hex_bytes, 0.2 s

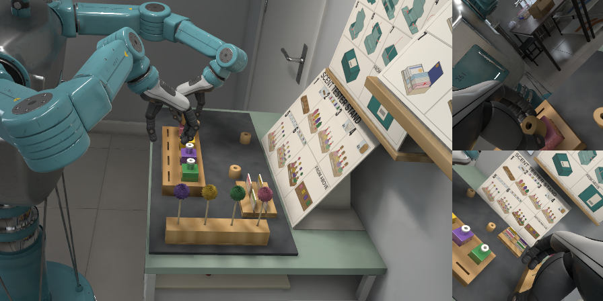R -59 502 860, 0 100 0, 98 0 18, 50, tips 15 14 124, 24 79 125, 7 79 125. L -33 613 1176, 0 100 0, 100 0 8, 27, tips 16 -24 125, 25 -67 126, 6 -67 126. Base. Camera 715, 7 52 85, 99 -13 0

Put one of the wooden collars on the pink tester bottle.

8008008008008008007988008008008008008008008008008028017FF7F780A354A948018268008027D48028007E3801800800800
